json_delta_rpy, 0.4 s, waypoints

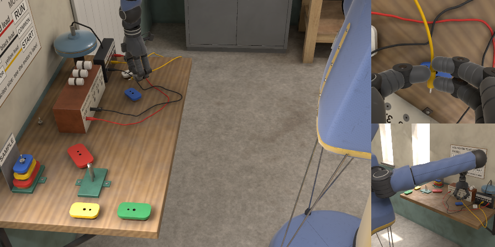R 838 -147 81, 0 3 -100, -76 65 2, 2, tips 0 -15 159, 15 7 161, -15 11 161. Base. Camera 232 1197 1057, 23 -73 -64, -96 -27 -4

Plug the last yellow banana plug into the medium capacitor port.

{"arm": {"position": {"x": 54.7, "y": 58.6, "z": -19.0}, "rotation": {"roll": 0.4, "pitch": -1.0, "yaw": -37.2}, "grip": 0.00, "thumb": {"thumb_x": 0.0, "thumb_y": 10.0, "thumb_z": -6.0}, "index": {"index_x": 0.0, "index_y": -9.6, "index_z": -5.4}, "middle": {"middle_x": 0.0, "middle_y": -8.5, "middle_z": -4.4}}}
